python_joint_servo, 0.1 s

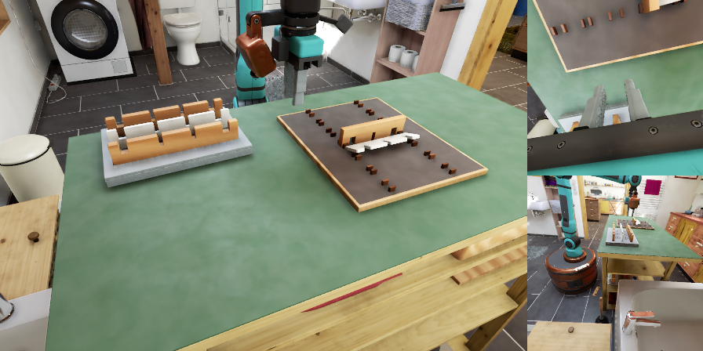R joints -14 -1 99 -1 81 79, 635 140 971, 0 -1 -100, 91 42 0, 28. Base. Camera 1261 112 1253, -79 -4 -62, -5 100 0
arm.servo_j([-0.243, -0.009, 1.731, -0.010, 1.420, 1.377])
arm.gripper.move(0.028)
base.move(0.000, 0.000, 0.000)

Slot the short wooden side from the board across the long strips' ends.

arm.servo_j([-0.366, 0.038, 1.685, 0.000, 1.414, 1.506])
